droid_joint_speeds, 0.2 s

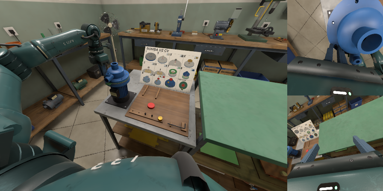R joints 104 121 -36 111 -63 93 10, 214 -502 483, 86 4 -50, -4 -99 -14, 110. L joints 102 62 -93 80 -85 99 -3, 496 420 209, 0 -1 -100, -35 -94 1, 13. Torso joints 322. Base. Head 20 42. Camera 107 29 496, 69 26 -68, 35 -94 0

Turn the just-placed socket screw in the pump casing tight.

[-0.01, -0.01, 0.01, 0.00, 0.00, 0.01, 0.01, 0.00, -0.05, 0.00, 0.08, -0.04, -0.01, 0.03, -0.87, 0.98, -0.002, 0.000, 0.000, 0.00, 0.00, 0.00]
